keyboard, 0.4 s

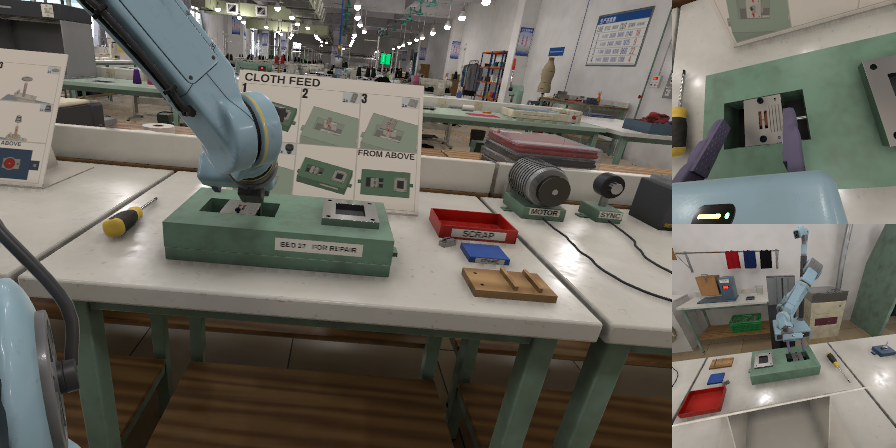R -103 197 636, 1 59 81, 100 0 -1, 66. Base. Camera 298, 3 36 93, 100 -8 0

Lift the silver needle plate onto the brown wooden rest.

> a2 f10 w6
